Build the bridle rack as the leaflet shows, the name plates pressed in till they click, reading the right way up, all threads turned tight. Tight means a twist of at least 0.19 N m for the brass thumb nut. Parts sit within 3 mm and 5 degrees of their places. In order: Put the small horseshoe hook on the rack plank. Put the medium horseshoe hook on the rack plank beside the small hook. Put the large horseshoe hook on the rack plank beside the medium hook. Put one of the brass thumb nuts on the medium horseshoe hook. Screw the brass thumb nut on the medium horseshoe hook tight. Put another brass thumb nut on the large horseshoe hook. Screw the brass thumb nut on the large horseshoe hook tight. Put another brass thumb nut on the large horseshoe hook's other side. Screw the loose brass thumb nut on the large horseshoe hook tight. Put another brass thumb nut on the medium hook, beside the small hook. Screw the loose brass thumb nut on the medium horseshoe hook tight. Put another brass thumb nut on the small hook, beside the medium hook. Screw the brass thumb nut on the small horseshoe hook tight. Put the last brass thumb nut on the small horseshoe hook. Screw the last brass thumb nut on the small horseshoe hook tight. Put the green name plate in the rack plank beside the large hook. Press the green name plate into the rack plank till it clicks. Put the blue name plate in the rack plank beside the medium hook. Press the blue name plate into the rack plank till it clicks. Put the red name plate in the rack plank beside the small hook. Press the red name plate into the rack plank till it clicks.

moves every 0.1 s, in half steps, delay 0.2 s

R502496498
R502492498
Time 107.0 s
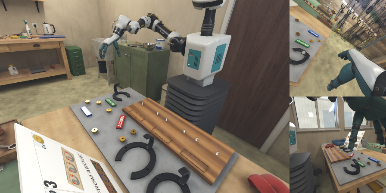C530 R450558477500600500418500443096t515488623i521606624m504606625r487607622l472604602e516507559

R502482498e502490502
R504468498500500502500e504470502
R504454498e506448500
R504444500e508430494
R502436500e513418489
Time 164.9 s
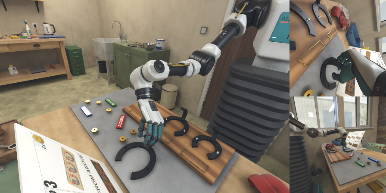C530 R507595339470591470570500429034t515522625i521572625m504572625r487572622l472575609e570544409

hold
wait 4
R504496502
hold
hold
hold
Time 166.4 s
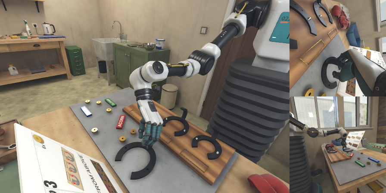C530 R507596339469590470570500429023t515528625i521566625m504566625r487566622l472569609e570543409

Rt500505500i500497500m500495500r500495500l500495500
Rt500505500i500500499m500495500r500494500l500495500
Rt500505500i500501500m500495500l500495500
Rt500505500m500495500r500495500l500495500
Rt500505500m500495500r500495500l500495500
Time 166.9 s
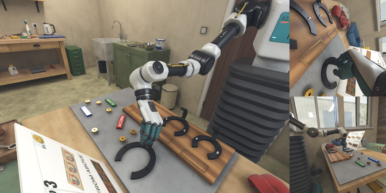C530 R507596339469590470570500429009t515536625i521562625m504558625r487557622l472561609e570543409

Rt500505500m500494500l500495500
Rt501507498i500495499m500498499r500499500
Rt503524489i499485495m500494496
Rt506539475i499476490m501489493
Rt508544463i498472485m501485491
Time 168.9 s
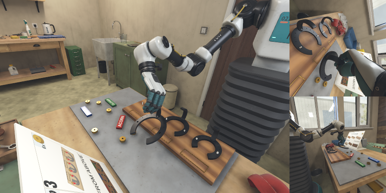C530 R510577361470591470570500429000t516557618i522557624m505549622r487552622l472554609e569552429

R522478623500498498500
R520482621500496498500m500487493
R520488619t508528479
R517496601
R514506579
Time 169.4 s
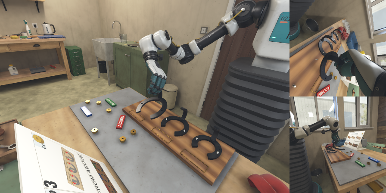C530 R514574390470591470572501431000t515556618i522557624m505549622r487552622l472554609e567547467

R510514551
R507520526
R504516508
R502510500
Rt509528480
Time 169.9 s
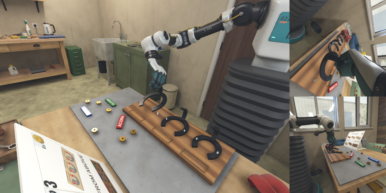C530 R517577405471591470572500431000t515556618i522557624m504549622r487552622l472554609e566529490

Ri498470482
hold
hold
R500500502498502500500t509527480
R498504506498508500500
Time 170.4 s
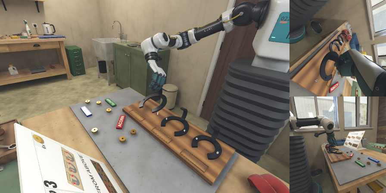C530 R517579405471591470572500431000t515556618i522557624m504548622r487552622l472554609e567531490

R493510514500514500500
R491510516500516500500m501487492
R493508514500514500500
R498504508498510500500i498470481
hold
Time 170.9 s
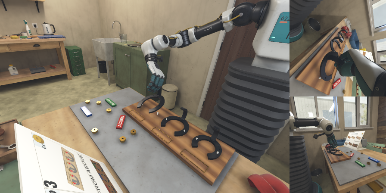C530 R515581408469591472566500425000t515556618i522556623m504548622r487552622l472554609e567529492

R502496500
Ri498470482
hold
hold
hold
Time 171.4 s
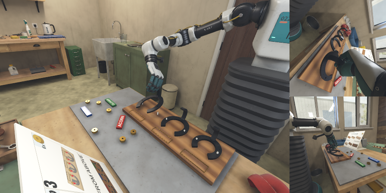C530 R514582408468591473564500423000t515556618i522556623m504548622r487552622l472554609e568527494

Ri498470481
R502496498
R502496496
hold
hold
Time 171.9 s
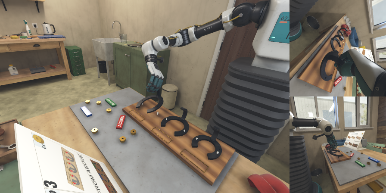C530 R514582408468591473564500423000t515556618i522556623m504548622r487552622l472554609e568527494

Rt510527480
Ri498469481
hold
R504494500500502500500
R506494502
R506500502500502500500
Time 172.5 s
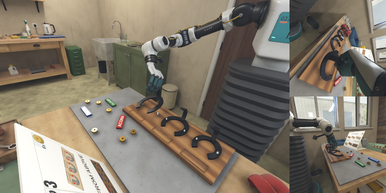C530 R514583408468591473564500423000t515556618i522556623m504548622r487552622l472554609e568528494

R504506500m501487492
R504512500
R504512500i498469480
R508514500496502508500
R510516502493502514500
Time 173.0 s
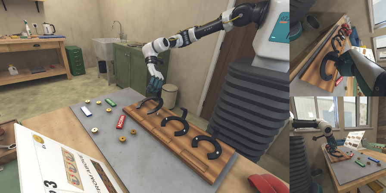C530 R514585409467591473563500422000t515556618i522556623m504548622r487552622l472554609e569528494

R510512502495500514500
hold
hold
hold
hold
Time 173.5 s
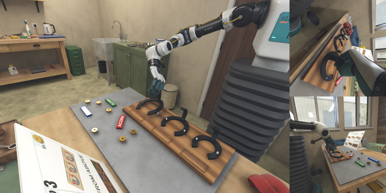C530 R516588409461587471563502422000t515556618i522555623m505547622r487552622l472554609e570526497

R502494498500502500500
R502496498500504500500
R502498498
R502502498
R502502496502500500500m501488492
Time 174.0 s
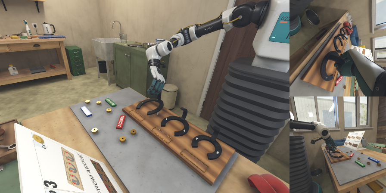C530 R516588409460587471561502421000t515556618i522555623m505547622r487552622l472554609e570525498

R504504494504500504500t510527480
R506504494506500510500
R510504496503500512500
hold
R506498498500500504500
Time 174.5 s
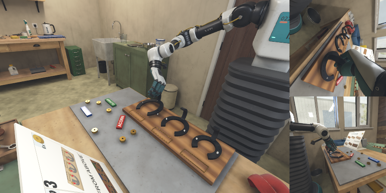C530 R516589409456586473561507421000t514557618i522554622m504546621r487552622l472554609e572528497

Rm501490494
Rt511527480
Rr500499500l501499500
R504498500500500502500
R510502500498500508500
R512504501496500510500t510528479i497470480
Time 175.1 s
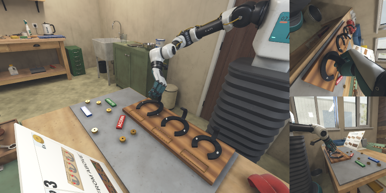C530 R517590409454585474561509421000t515557618i522554622m505545620r487552622l472554609e573528498

R514504499m500495498
R510502498m500496499
R512504499i497471481
R510504498
hold
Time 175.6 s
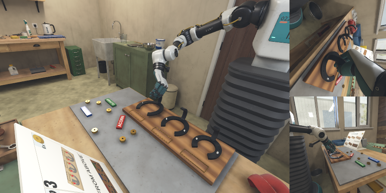C530 R518592409450582472560510421000t515557618i522553622m505542618r487551622l473553609e574527500

Rt511529478
hold
hold
hold
hold
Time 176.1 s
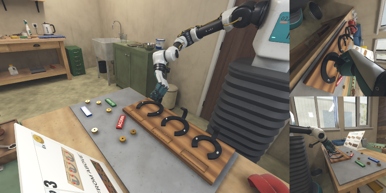C530 R519593409450582472560510421000t515557618i522553622m505541618r487551622l473553609e575528500

R504494500
hold
hold
hold
hold
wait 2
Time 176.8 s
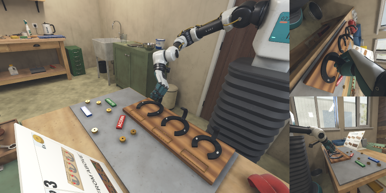C530 R519593409450582472560510421000t515557618i522553622m505541618r487551622l473553609e574528500

Rt510528477i498472482m500498499
Rt510527477
R502496498t504514489i499486494m499500499
R502496498t499498498i503502502m499502499
Rt498494499i502506503m499503499r500502500l500502500
Rt496491501i500510503m499506500r500505500l500505500
Rt498478505i500514503m499513504r499514500l500510500
Rt498464508i498526502m500529507r499519500l499515501
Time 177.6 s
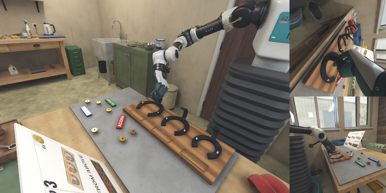C530 R519593409450582472560510421000t515558614i525555624m504543616r487552622l473554609e575528500

Rm501533507
Rt499480504i498509501m501520505r501509500l500511500
Rt500492502i498496500m500506502l501507499
Rm499498501
R504490494t501499501i498495499l500502500
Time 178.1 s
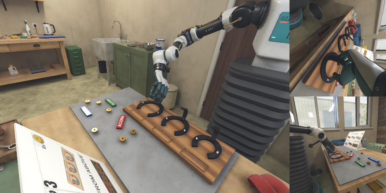C530 R519592409450582472560510421039t513523622i524580627m504575624r486572622l472570610e574528500

R511476487i499498499
R507454474
R496432462t501500501
R486428459t501501501i499500500m501499501
R487442471
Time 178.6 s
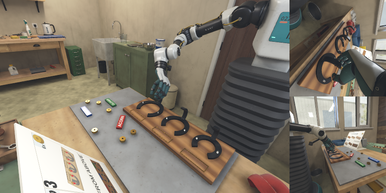C530 R520589407450582472560510421038t514520623i522573626m503573624r487573622l472575609e573525500

R495464486
hold
hold
hold
hold
